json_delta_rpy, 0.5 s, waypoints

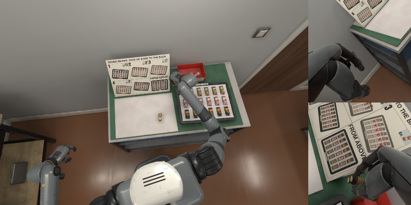R 599 -366 1005, 11 -13 -99, 93 37 5, 6, tips 16 30 123, 25 60 125, 6 45 64, -13 42 57. L 387 401 1065, -1 -1 -100, -83 56 0, 19, tips 17 -22 124, 26 -71 125, 6 -43 75, -13 -41 67. Base. Camera 129 -20 2093, 33 -13 -93, -39 -92 -1

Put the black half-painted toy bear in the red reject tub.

{"right": {"position": {"x": 47.6, "y": -198.9, "z": 0.6}, "rotation": {"roll": -0.5, "pitch": -0.1, "yaw": -23.0}, "grip": 0.00, "thumb": {"thumb_x": 2.6, "thumb_y": 9.9, "thumb_z": -2.7}, "index": {"index_x": -1.0, "index_y": -10.2, "index_z": -3.4}, "middle": {"middle_x": 0.0, "middle_y": -0.4, "middle_z": 0.0}, "ring": {"ring_x": 0.2, "ring_y": -0.8, "ring_z": 0.4}}, "left": {"position": {"x": 0.1, "y": -0.1, "z": -0.1}, "thumb": {"thumb_x": 0.1, "thumb_y": 0.0, "thumb_z": 0.0}, "index": {"index_x": 0.3, "index_y": 0.4, "index_z": 0.0}, "middle": {"middle_x": 0.0, "middle_y": -0.4, "middle_z": -0.3}, "ring": {"ring_x": -0.2, "ring_y": -0.1, "ring_z": -0.5}}}
